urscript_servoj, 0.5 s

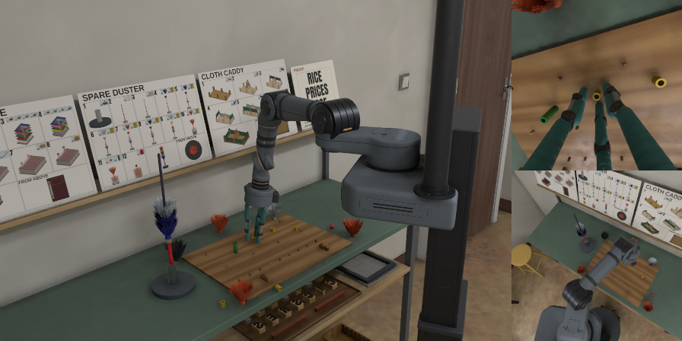R joints 0 35 86 77 26 19 106, 574 -203 26, 13 9 -99, 8 -99 -8, 32. Torso joints 986. Base. Camera -136 1270 888, 40 -85 -35, -91 -41 -4
servoj([0.0068, 0.6149, 1.4941, 1.3426, 0.4512, 0.3372, 1.8486])
rq_move(192)
set_torso([0.986])
set_base([0.000, 0.000, 0.0000])

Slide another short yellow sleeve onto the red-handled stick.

servoj([0.0081, 0.6125, 1.4949, 1.3409, 0.4487, 0.3382, 1.8517])
rq_move(230)
set_base([0.000, 0.000, -0.0001])
